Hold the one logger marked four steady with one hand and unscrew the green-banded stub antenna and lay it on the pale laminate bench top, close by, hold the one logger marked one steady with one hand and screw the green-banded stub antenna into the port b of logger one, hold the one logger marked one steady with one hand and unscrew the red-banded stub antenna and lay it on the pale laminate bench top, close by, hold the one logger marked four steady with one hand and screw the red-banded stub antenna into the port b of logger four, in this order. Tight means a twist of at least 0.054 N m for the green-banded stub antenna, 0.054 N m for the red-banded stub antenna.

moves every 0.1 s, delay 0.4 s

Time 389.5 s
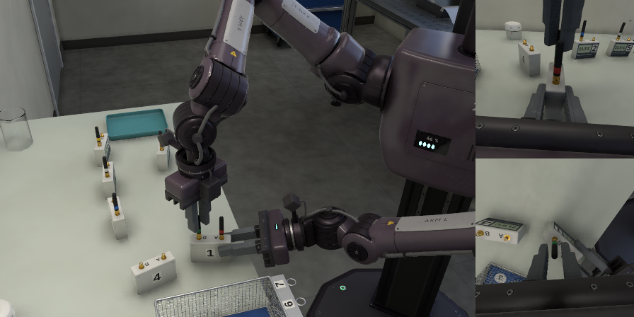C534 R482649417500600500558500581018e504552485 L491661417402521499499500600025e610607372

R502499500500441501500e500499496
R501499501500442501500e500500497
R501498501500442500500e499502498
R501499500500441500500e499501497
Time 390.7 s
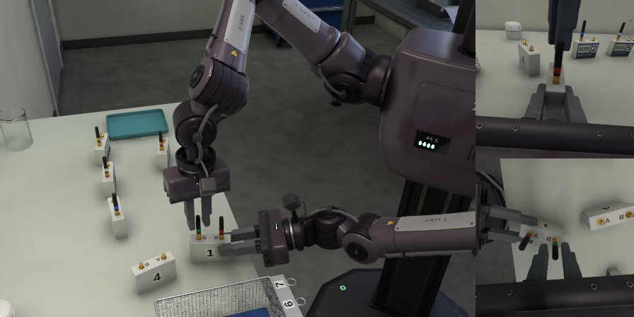C534 R482648417500600500412500452018e504552485 L491661417402521499499500600025e610607372

R502499501501489500500
hold
R501499501500500500500
hold
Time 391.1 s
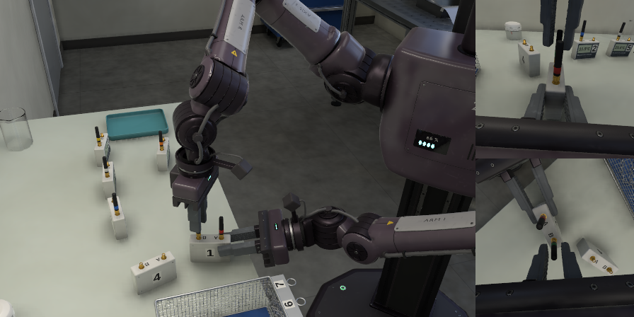C534 R482649417499600500487500401018e505550485 L491661417402521499499500600025e610607372

hold
hold
R501499500500525500500
R501499500500550500500
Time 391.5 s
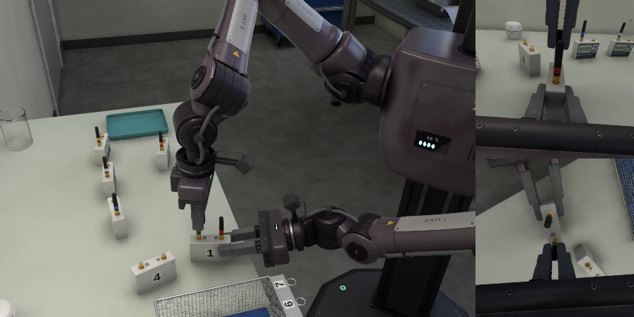C534 R482649417500600500491500400007e506550484 L491661417402521499499500600025e610607372

R501499500499558500500
R501499500499558500500e489515504
R501499501500558500500
R501499501500559500500
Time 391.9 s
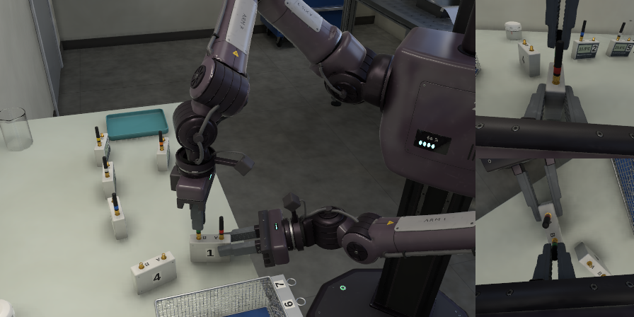C534 R482649417500600500475500403007e505551484 L491661417402521499499500600025e610607372

R502499500499559501500
R502499500500558500500e497505499
R502499501500558500500
R502499501500559500500e500500498
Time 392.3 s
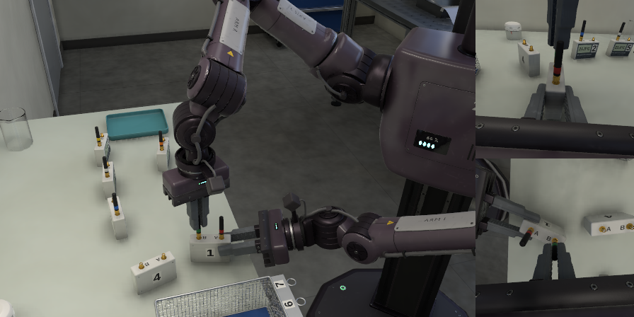C534 R482649417500600500409500458007e501556486 L491661417402521499499500600025e610607372

R502499501499559500500
R502499500500558500500e499501498
R502499500500558500500e501497496
R502499500500559500500
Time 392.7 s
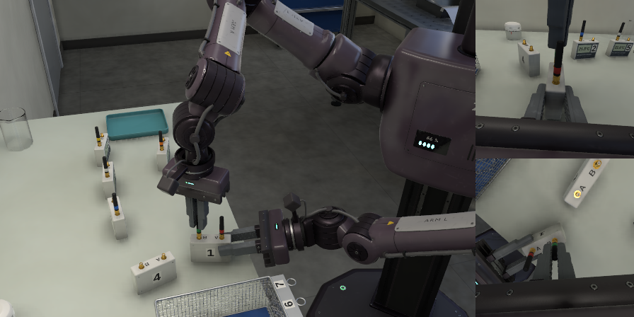C534 R482649417500600500416500555007e499559487 L492661417402521499499500600025e610607372

R502499500500559500500e501499498
R502499501500558500500
R503499500500558500500e500499498
R502499500500558500500
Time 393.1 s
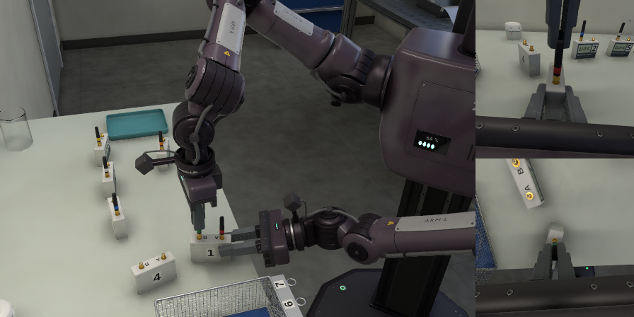C534 R482649417500600500480500598007e499559487 L492661417402521499499500600025e610607372

R502499500500558500500e500500497
R502499500499559500500e501499498
R502499500499559500500
R502499500500558500500e500499497
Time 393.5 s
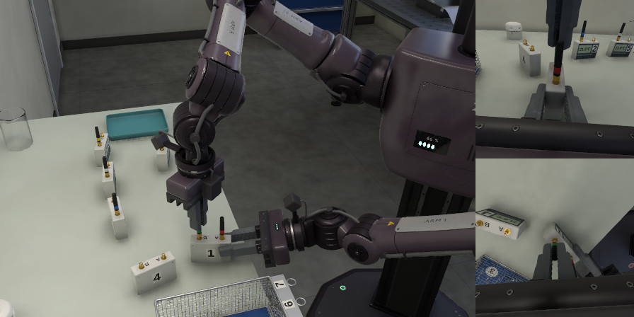C534 R482649417500600500572500569007e499559487 L492661417402521499498500600025e610607372

R501499500500558500500
R502499500499559500500e501498497
R501499500499559500500
R501499500500554500515
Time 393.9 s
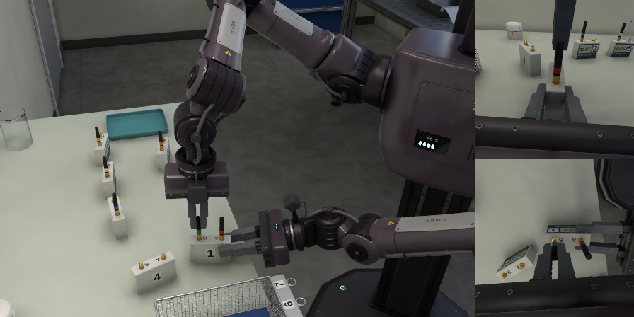C534 R482649417500600500599500486007e499559487 L491661417402521498498500600025e610607372

R501499500500534500511
hold
hold
R501499501499496500500
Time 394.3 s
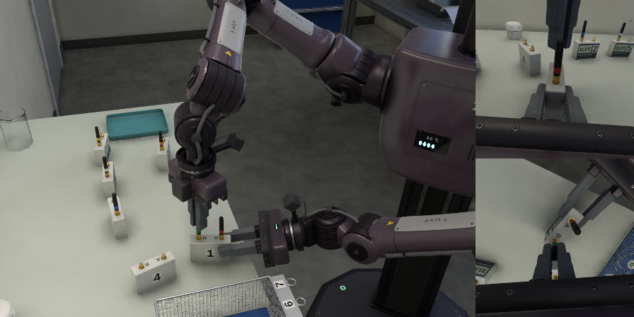C534 R482649417499600500552500414007e498560487 L491661417402521498498500600025e610607372

R501499501500475500500
R501499501500453500500
R502499500500443500500
R502499500500441500500
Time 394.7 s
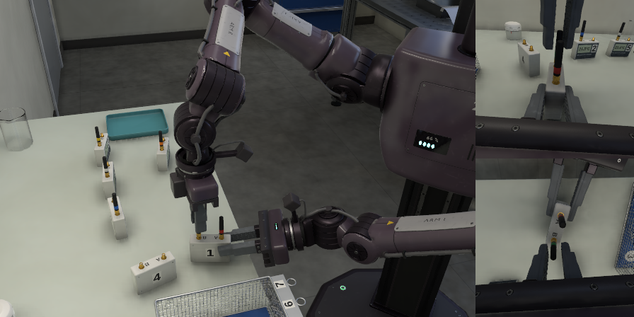C534 R482649416500600500534500406018e498560487 L491661417402521499499500600025e610607372

R501499501500442501500
R501499501500442501500
R501499500500441500500
R501499500500441500500e504495494
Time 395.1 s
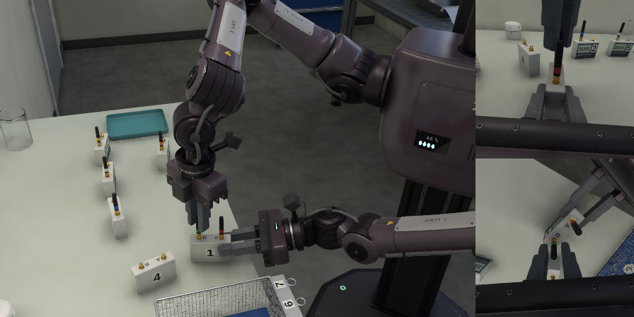C534 R482649416500600500587500451018e501557487 L491661417402521499499500600025e610607372

R501499501500442500500
R501499501500442501500e500500497
R502498500500441501500e498503498
R502499501500441500500e499502497
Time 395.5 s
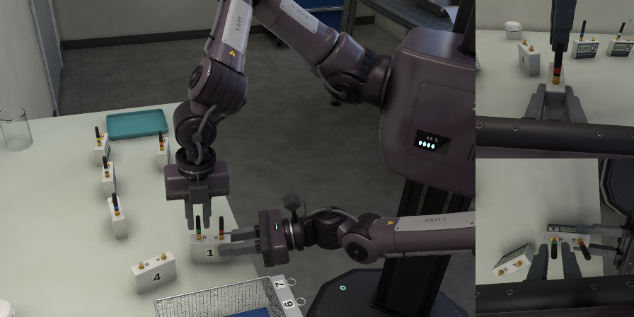C534 R482649416500600500593500538018e503553485 L491661417402521499499500600025e610607372

R501499501500442500500e498502497
R501499500500442500500e500500496
R501499500500441501500e500500496
R501499501500441501500e500499497
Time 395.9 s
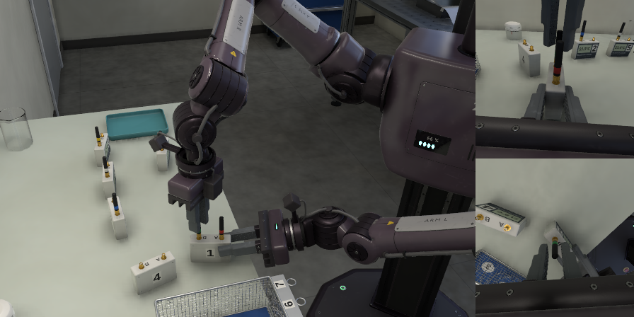C534 R482649416500600500539500592018e504553485 L491661417402521499499500600025e610607372

R502499501500442500500e498502498
R502499501500442500500e499502497
R501499501500441500500e499501497
R501498500500441500500e500499496
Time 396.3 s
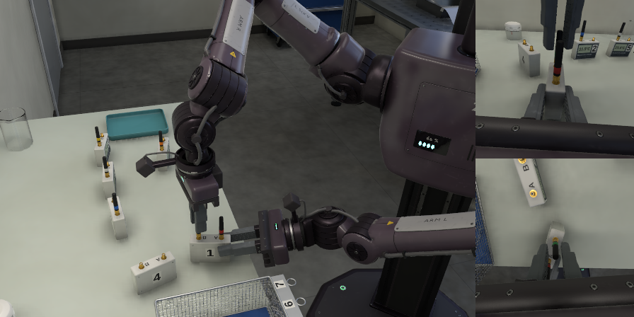C534 R482649416500600500442500582018e504552485 L491661417402521499499500600025e610607372

R501499500500442500500e500500497
R501499501500442501500e499502498
R501499501500441501500e499501498
R501499500500441500500
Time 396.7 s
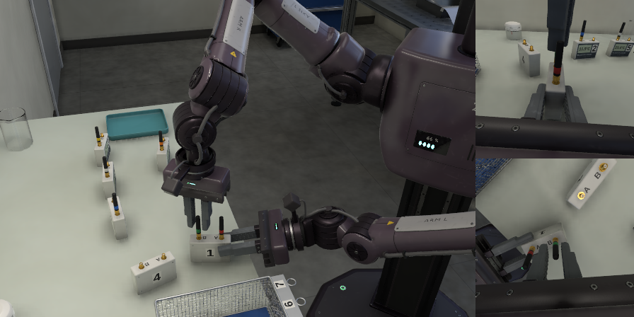C534 R482649417500600500401500517018e504553485 L491661417402521499499500600025e610607372

R502499500500442500500
R502499500500446500482
R501499501501466500500
hold
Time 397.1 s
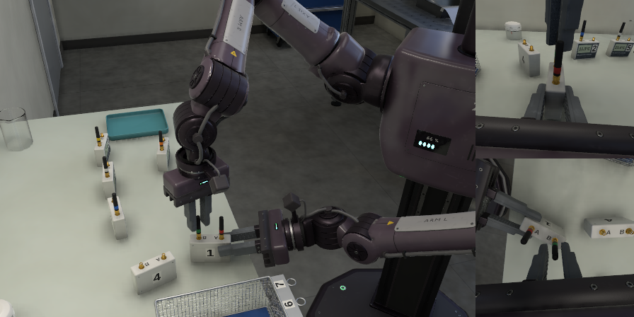C534 R482649417499600500433499426018e504551485 L491661417402521499499500600025e610607372

R501499501500499500500
hold
hold
hold
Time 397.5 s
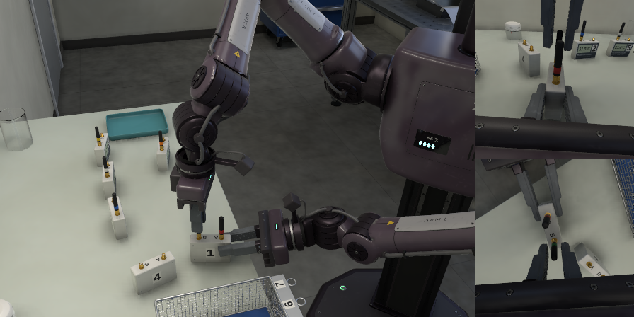C534 R482649417500600500489500401018e507548483 L491661417402521499499500600025e610607372

hold
R502499500500525500500
R502499500500549500500e488514503
R501499500499557500500
R501499501499558500500
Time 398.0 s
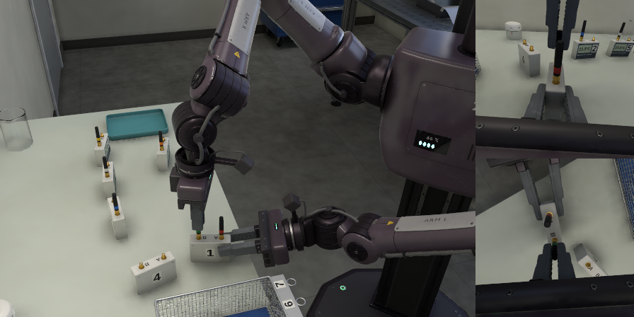C534 R482649417500600500490500400007e507548483 L491661417402521499499500600025e610607372

R502499500500558500500
R502499500500558500500
R502499500499558500500
R502499500499559500500
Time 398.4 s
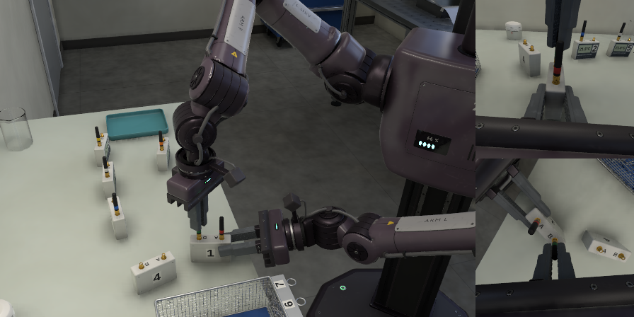C534 R482649417500600500436500423007e504552485 L491661417402521499499500600025e610607372

R501499501500559500500
R502499501500558500500e497504498
R502499500500558500500
R502499500500558500500e501499497
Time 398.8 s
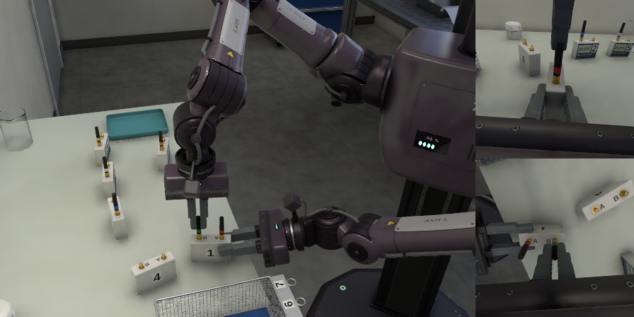C534 R482649417500600500401500513007e500558487 L492661417402521499499500600025e610607372

R502499500500559500500
R502499500500558500500e501498498
R502499501499558500500
R502499501500558500500e500500498
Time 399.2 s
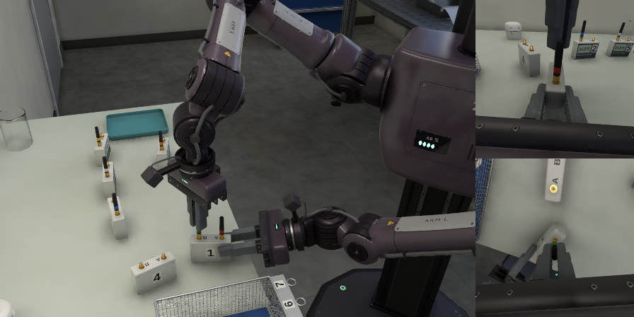C534 R482649417500600500439500579007e499559487 L492661417402521499499500600025e610607372

R502499500500559500500
R502499500500558500500e499501498
R502499500499558500500e501498497
R502499500500558500500
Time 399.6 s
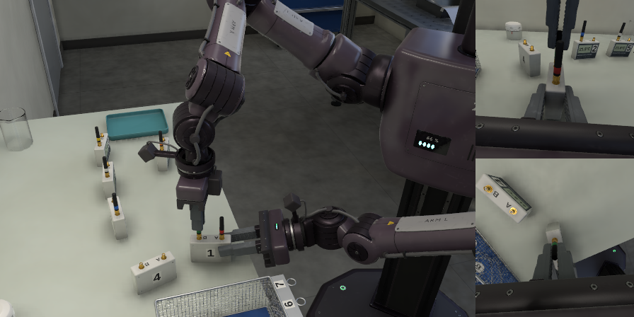C534 R482649417500600500534500594007e499559487 L492661417402521499499500600025e610607372

R502499500500558500500e500499497
R501499500499559500500
R502499500499559500500e500499498
R501499501500558500500
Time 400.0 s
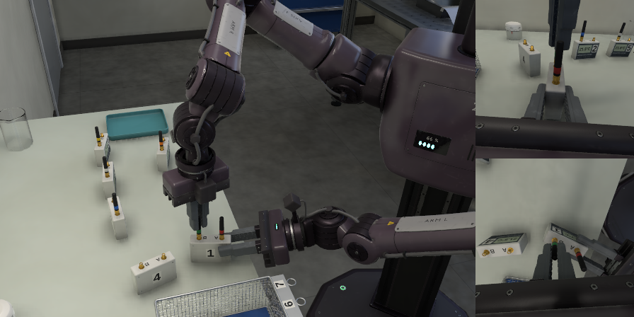C534 R482649417499600500595501532007e499559487 L492661417402521499498500600025e610607372

R502499500500558500500
R501499500499555500514
R501499500499534500511
hold
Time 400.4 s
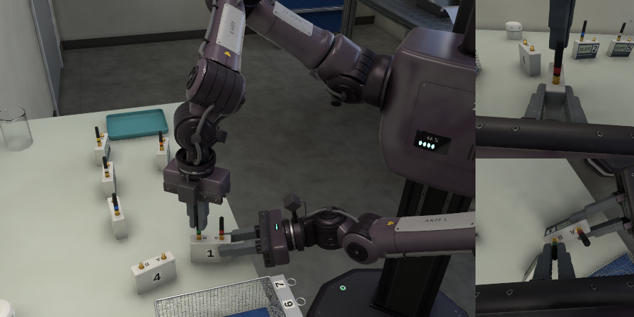C534 R482649417499600500584500446007e499559487 L491661417402521499498500600025e610607372

hold
R502499501500500500500
hold
R501499501500496500500
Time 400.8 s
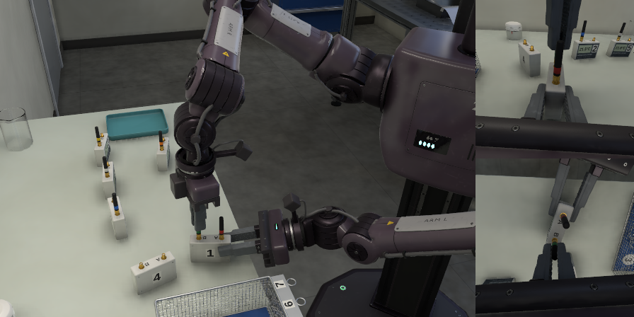C534 R482649417499600500537500407007e497562488 L491661417402521499498500600025e610607372

R501499500500475500500
R501499500500453500500
R501499501500443500500
R502499501500441500500
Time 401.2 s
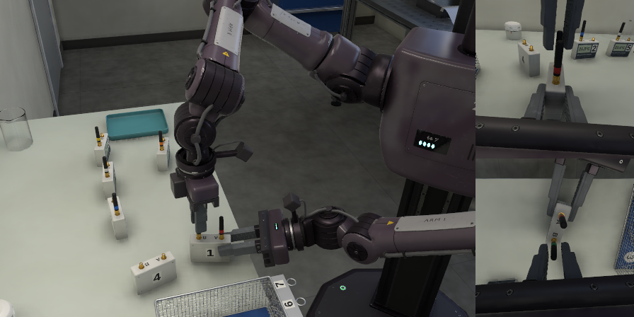C534 R482649417500600500536500407018e497562488 L491661417402521499499500600025e610607372

R502499501500441501500
R501498500500442501500
R501499500500442500500e510487492
R501499500500442500500
